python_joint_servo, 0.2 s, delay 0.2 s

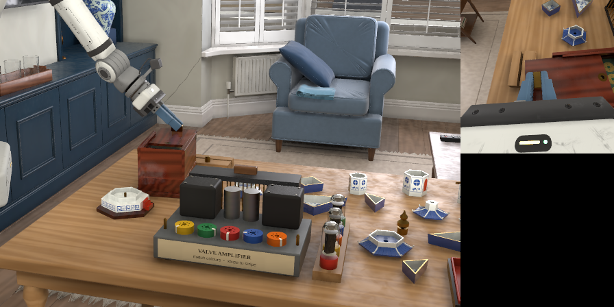R joints 2 17 129 51 -20 145, 604 -76 131, 69 -29 -66, -39 -92 0, 13. Torso joints 404. Base. Camera 286 -1696 568, 26 92 -30, 96 -27 2
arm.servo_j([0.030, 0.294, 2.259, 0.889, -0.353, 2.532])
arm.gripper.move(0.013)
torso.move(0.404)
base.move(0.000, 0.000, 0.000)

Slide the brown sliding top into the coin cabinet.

arm.servo_j([0.162, 0.264, 2.309, 0.601, -0.321, 2.721])
arm.gripper.move(0.000)
